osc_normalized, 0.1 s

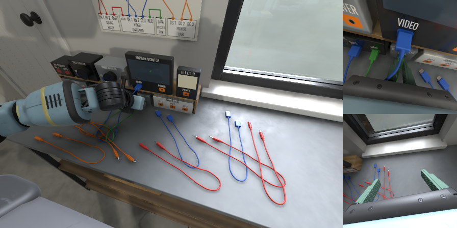R 504 -343 264, 69 11 -71, 15 -99 -1, 110. L 624 285 32, 70 -1 -72, -1 -100 0, 15. Base. Head 17 46. Camera 229 24 433, 67 21 -72, 29 -96 0

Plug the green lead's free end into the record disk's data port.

[0.000, 0.000, 0.000, 0.000, 0.000, 0.000, -1.00, 0.014, 0.000, 0.001, 0.000, 0.000, 0.000, 1.00, 0.000, 0.000, 0.000, 0.000, 0.000]
